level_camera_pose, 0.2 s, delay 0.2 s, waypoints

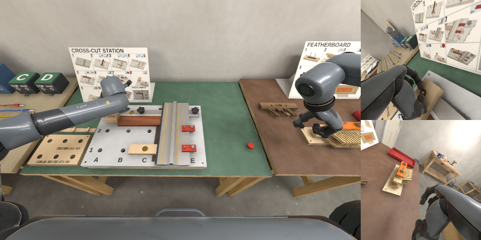R 467 429 277, 1 100 -1, 92 -1 -40, 22, tips 17 20 108, 26 73 109, 6 44 75, -13 40 67. L -346 536 461, -2 100 -1, 93 1 -36, 3, tips 17 -32 107, 25 -57 109, 6 -44 68, -13 -42 60. Base. Head 0 53. Camera 625, 0 80 60, 100 0 0
R617607319501600499592499460022t500500500i500500500m500500500r500500500 L414634365498600499593501464003t500500500i500500500m500500500r500500500 B500500500 E500500

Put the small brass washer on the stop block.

R617607319501600499592499460023t500499499i501500499r500500498 L413631365498600499593501464007t500503500i500498500 E501500
